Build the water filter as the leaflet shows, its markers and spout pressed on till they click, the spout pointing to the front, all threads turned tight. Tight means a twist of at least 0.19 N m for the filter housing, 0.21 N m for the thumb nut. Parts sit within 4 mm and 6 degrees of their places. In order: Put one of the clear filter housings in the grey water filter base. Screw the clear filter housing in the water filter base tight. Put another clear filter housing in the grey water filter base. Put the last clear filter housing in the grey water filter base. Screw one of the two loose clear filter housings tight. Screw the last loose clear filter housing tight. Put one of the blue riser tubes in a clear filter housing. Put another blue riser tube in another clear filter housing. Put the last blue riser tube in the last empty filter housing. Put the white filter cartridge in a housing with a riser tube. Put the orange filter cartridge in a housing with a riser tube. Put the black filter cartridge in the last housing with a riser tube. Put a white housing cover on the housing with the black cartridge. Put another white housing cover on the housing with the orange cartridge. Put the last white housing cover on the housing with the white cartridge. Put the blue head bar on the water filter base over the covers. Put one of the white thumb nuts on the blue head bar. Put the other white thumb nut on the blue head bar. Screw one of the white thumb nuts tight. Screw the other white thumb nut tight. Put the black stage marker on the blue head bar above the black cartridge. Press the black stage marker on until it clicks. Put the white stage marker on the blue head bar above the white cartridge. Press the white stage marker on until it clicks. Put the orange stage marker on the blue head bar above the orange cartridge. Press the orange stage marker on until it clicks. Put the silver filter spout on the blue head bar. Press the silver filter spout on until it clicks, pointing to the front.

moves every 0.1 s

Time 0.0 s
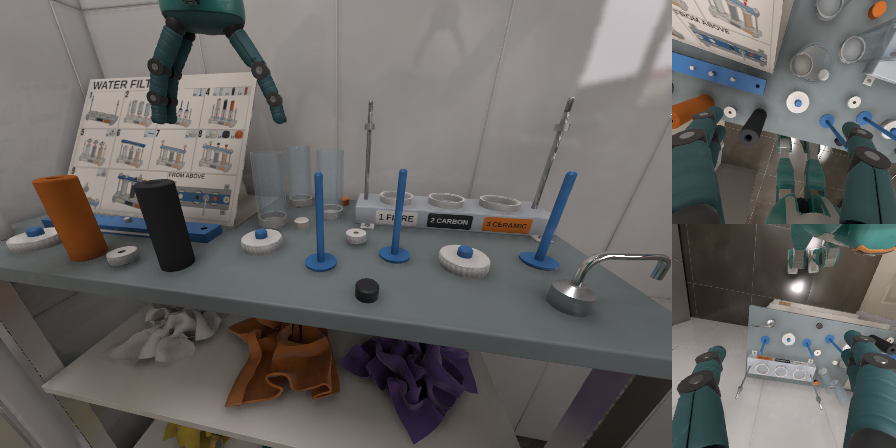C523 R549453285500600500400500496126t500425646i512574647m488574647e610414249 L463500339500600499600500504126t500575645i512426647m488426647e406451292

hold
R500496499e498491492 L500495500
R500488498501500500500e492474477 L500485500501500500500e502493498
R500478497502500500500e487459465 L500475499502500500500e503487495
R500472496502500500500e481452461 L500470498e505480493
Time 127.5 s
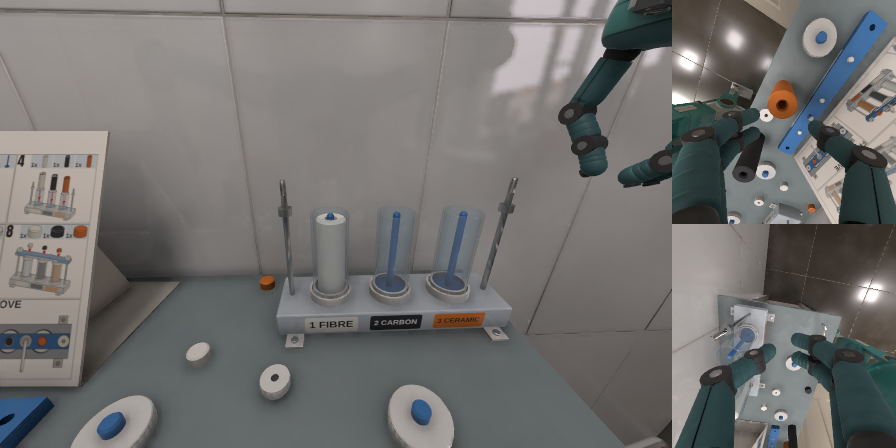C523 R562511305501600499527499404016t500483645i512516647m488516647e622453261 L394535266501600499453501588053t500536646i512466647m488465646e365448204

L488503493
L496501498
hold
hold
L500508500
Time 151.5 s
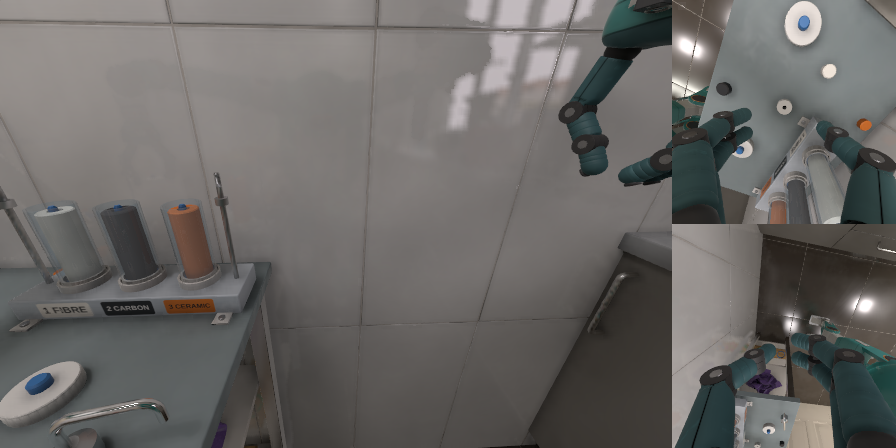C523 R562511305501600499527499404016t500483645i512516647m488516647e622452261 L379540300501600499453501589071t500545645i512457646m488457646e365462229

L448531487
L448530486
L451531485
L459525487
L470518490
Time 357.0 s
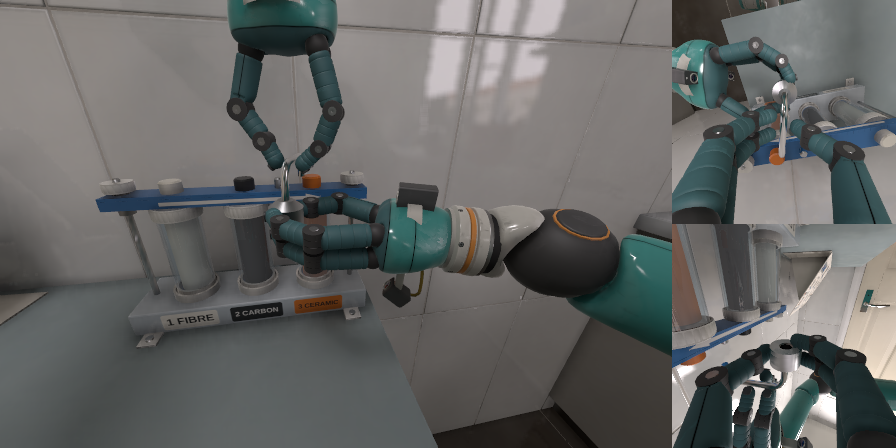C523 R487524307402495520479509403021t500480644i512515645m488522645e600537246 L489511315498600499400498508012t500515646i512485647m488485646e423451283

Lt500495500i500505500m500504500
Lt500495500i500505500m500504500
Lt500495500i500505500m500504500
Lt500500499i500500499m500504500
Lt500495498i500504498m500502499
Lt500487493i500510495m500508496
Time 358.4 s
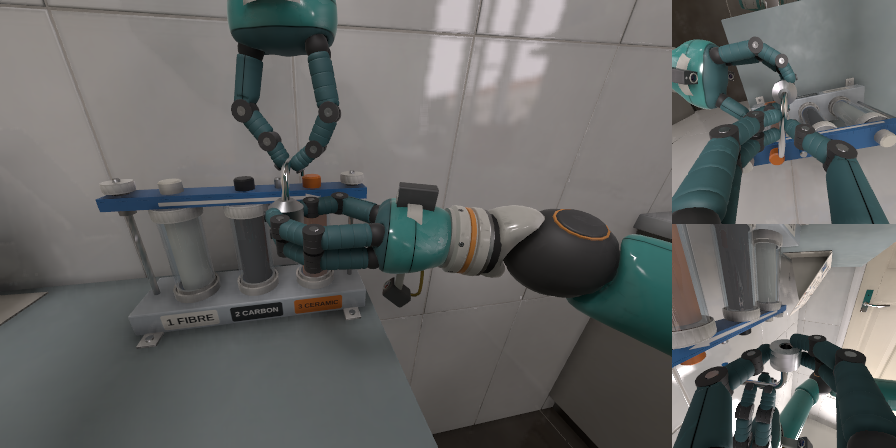C523 R487524307402495520479509403022t500480644i512515645m488522645e600537246 L489511315498600499400498508002t500509645i512489646m488489646e423451283

Rt500499500i500501500m500501500
R500500500t500498500i500503500m500502500
Rt500497500i500504500m500503500
Rt500492500i500513500m500508500
Rt500489501i500518501m500512501
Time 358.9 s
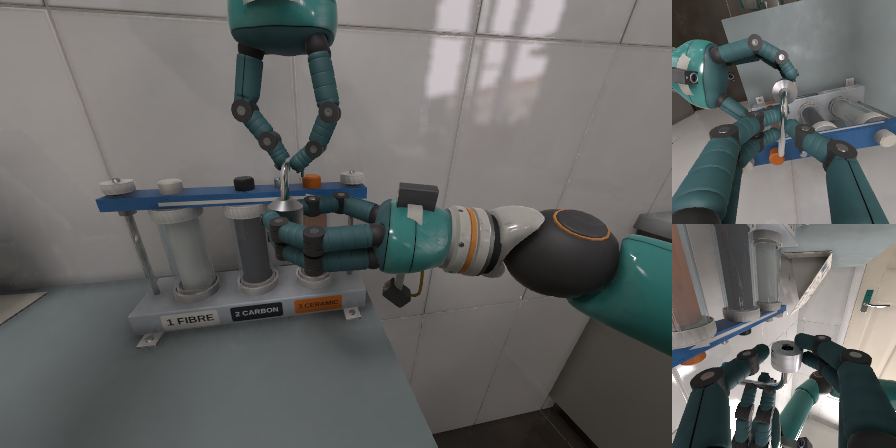C523 R487524307402495520479509403035t500473645i512522646m488528646e600537246 L489510315498600499400498508002t500509645i512489646m488489646e423451283

Ri500519501
Ri500510501m500503501
Ri500502500
R505500499i500498500 L500500500
R512501497
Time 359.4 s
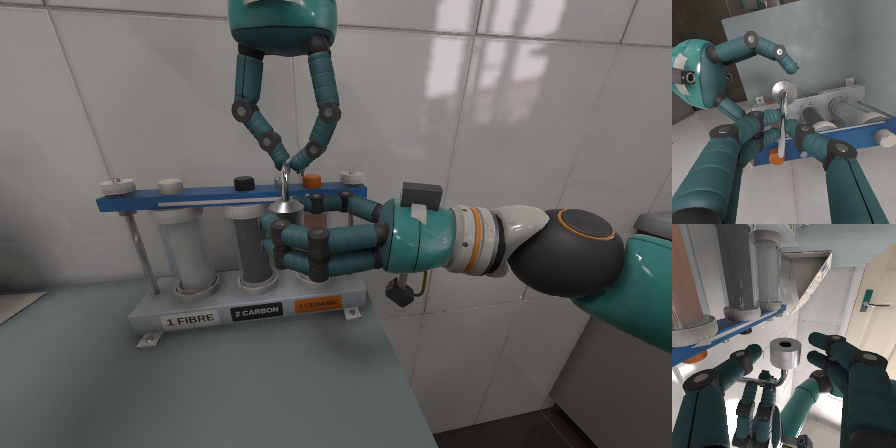C523 R489524307402495520479509403050t500466646i512534647m488534647e601537245 L489511315498600499400498508002t500509645i512489646m488489646e423451283

R522502494m500499500
R532502492
R533501493500500498500 L500499500500504500500
R527498497499499493500 L499498501500512500500
R525495499499498489500 L498497504500523500500
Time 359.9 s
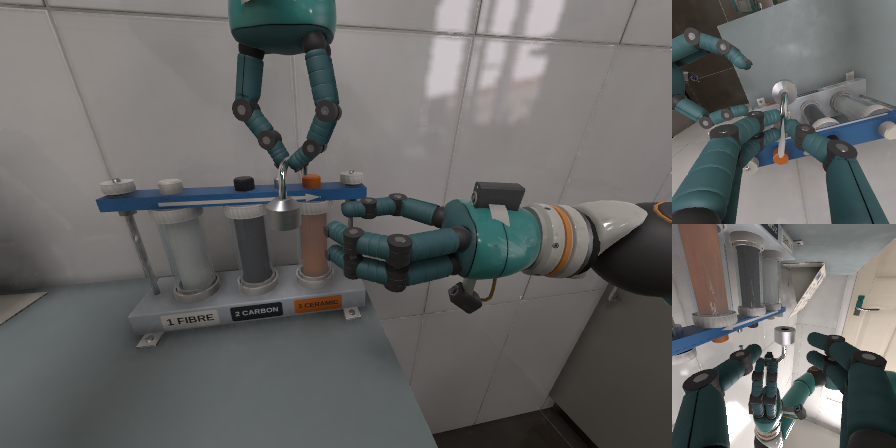C523 R504524305402502520481509402050t500466646i512534647m488533647e611533238 L489510315498600499402498521002t500509645i512489646m488489646e423452283

R528494501499498486500 L497496506500533500500
R532494501499498484500 L497495505500540500500
R536492501499497482500 L497493505500543500500
R538491501498497480500 L496491506500544500500
R540491501498497478500 L496490506500545500500
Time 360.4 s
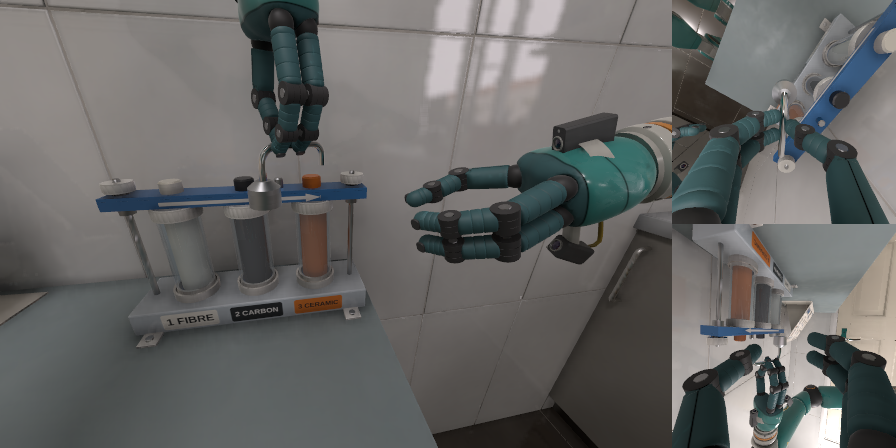C523 R523522305407535515489512401050t500466646i512534647m488533647e628508242 L487506318499600501444499583002t500509645i512489646m488489646e422453283

R540491502498497476500 L496488506500545500500
R539491502498497476500 L496487506499544500500
R538490503498496475500 L497486506499544500500
R536491503498496475500 L497488506500544500500
R533490504498497475500 L497489506500545500500
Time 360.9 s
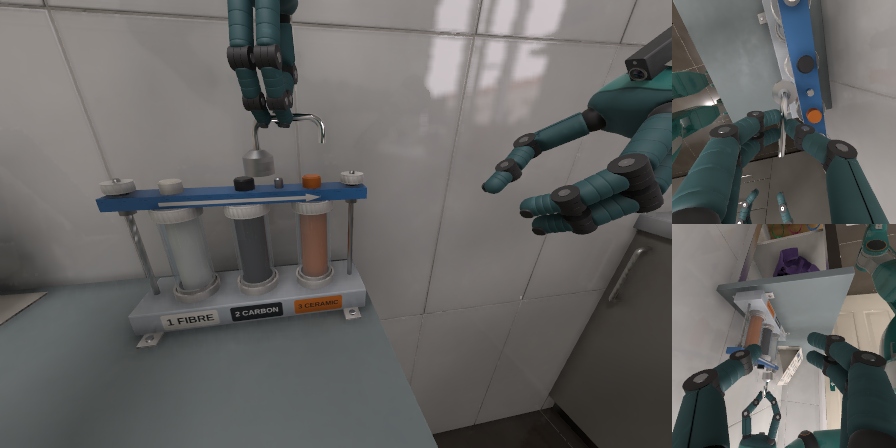C523 R545518306432573508501511401050t500466646i512534647m488533647e634482245 L485500322500600500522500597002t500509645i512489646m488489646e422452283

R531491504498497475500 L496491506500545500500
R528491505498497475500 L497495506499545500500
R525492505498497476500 L496500506499544500500
R522492506498497477500 L496504506500544500500
R519492505498497478500 L496505506500543500500
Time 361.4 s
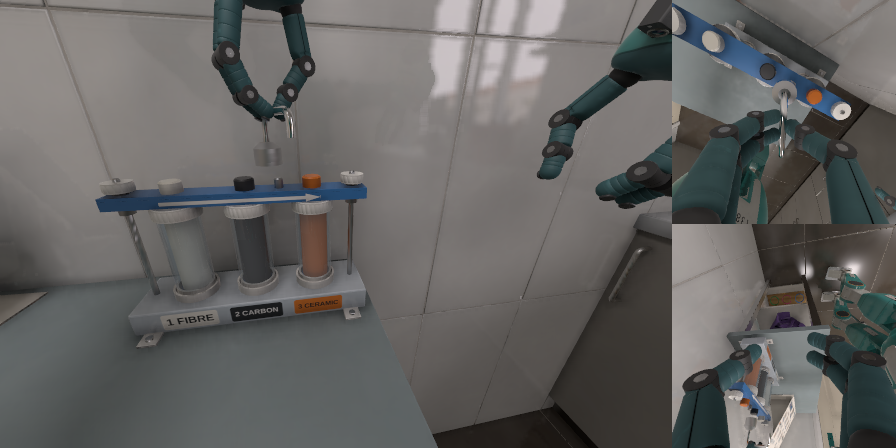C523 R560514309470595502511505401050t500466646i512534647m488533647e630472254 L483499325500600499587500549002t500509645i512489646m488489646e423454283

R516493505499498480500 L497505505500537500500
R514494504499498482500 L498504504500527500500
R512496504498498485500 L499503502500515501500
R510496504499498487500 L500501501500507501500
R506497502499499491500
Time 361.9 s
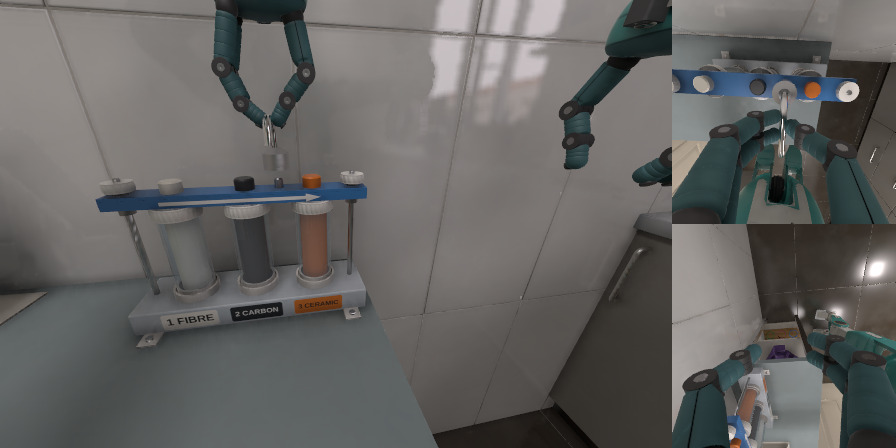C523 R567511311499600500515500401050t500466646i512534647m488533647e624469262 L482501326499600499599501516002t500509645i512489646m488489646e423456284

L500500500
R501500500500500499500 Lt500481490m500516493
hold
hold
L500501500
L500503500
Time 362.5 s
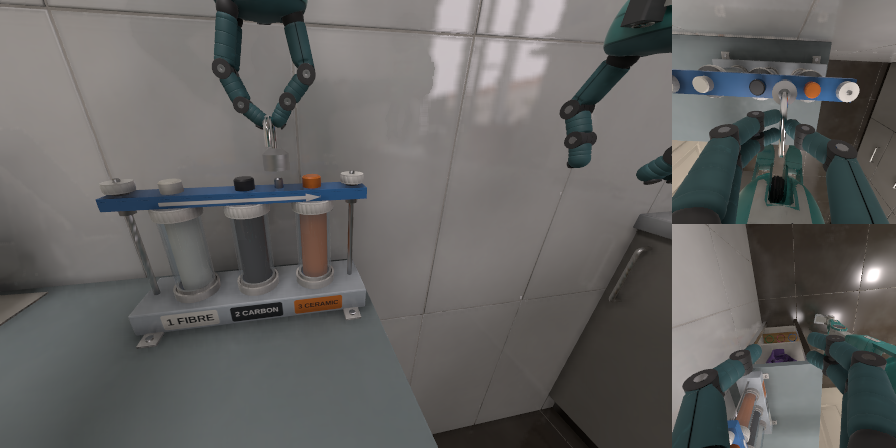C523 R568511311501600499515499401050t500466646i512534647m488533647e623468263 L482501326499600499599501516002t500509645i512489646m488489646e423456284

L500505500501499500500
L501506500
L501506500
L500505500
L500505500
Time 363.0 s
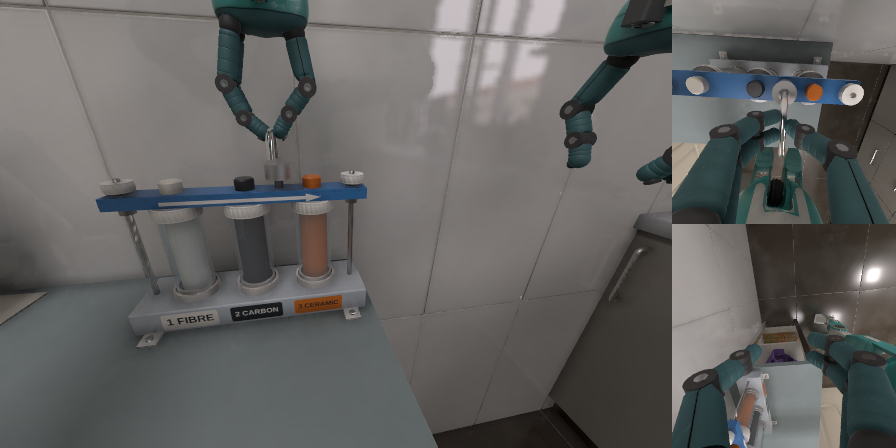C523 R568511311501600499515499401050t500466646i512534647m488533647e623468263 L482504327499600500599501517002t500509645i512489646m488489646e423457284

L500505500
L500506500
L500506500
L500506500
L500505500
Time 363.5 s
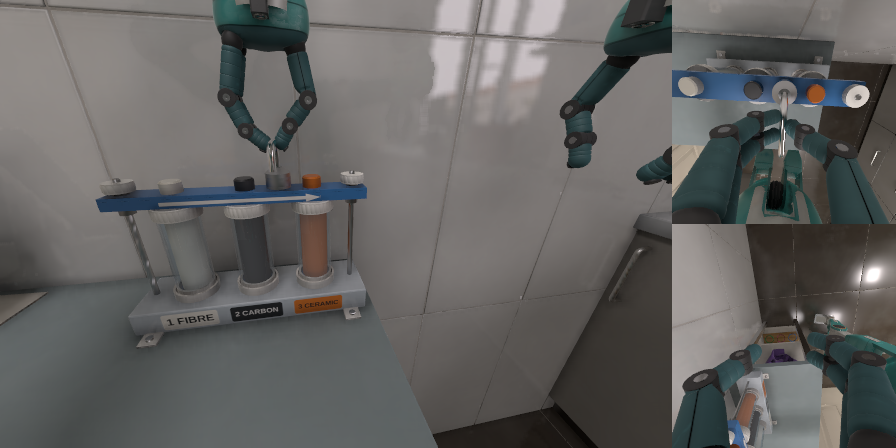C523 R568511311501600499515499401050t500466646i512534647m488533647e623468263 L482507326499600500599501517002t500509645i512490646m488489646e422459284

hold
L500499500
L500499501
L500500501
hold
hold
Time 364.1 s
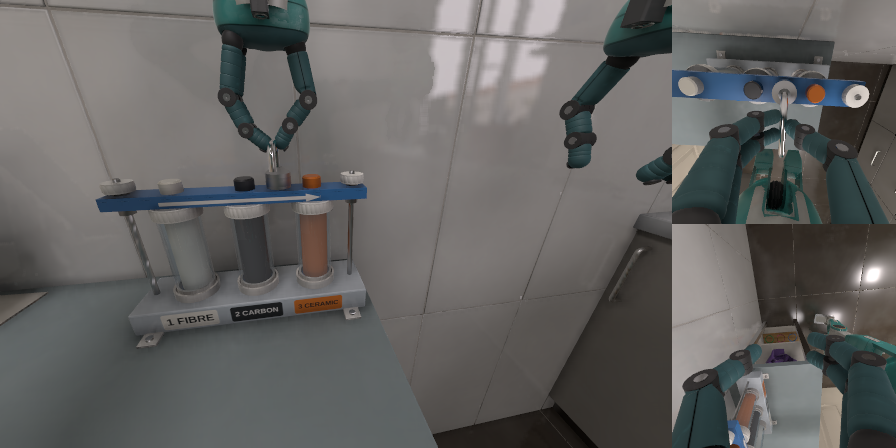C523 R568511311501600499515499401050t500466646i512534647m488533647e623468263 L482507326499600500599501517002t500509645i512490646m488489646e422459284

hold
Lt500490496i500509497m500508497
Lt500500501i500501500m500501500
Lt500502500i500499500m500499500
Lt500502500i500497500m500497500
Lt500502499i500497500m500497500
hold
